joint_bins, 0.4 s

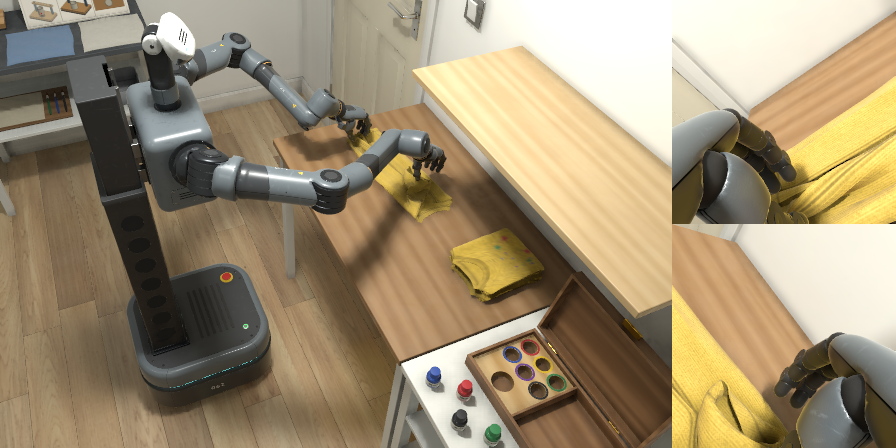R joints 74 48 -76 73 78 -40 16, 759 -151 64, 5 2 -100, 88 47 6, 47, tips 17 15 124, 26 78 124, 6 79 125, -15 79 121. L joints 69 52 -82 106 28 -73 97, 651 99 54, 18 3 -98, -96 -22 -18, 27, tips 17 -25 123, 25 -68 125, 6 -68 125, -15 -69 121. Torso joints 511. Base. Camera -90 -1329 1300, 29 63 -72, 92 -40 3

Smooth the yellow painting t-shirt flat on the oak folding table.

126 127 127 128 126 130 129 125 128 128 128 128 128 128 128 128 128 128 128 128 125 127 126 128 119 128 133 72 128 128 128 128 128 128 128 128 128 128 128 128 128 128 128 128
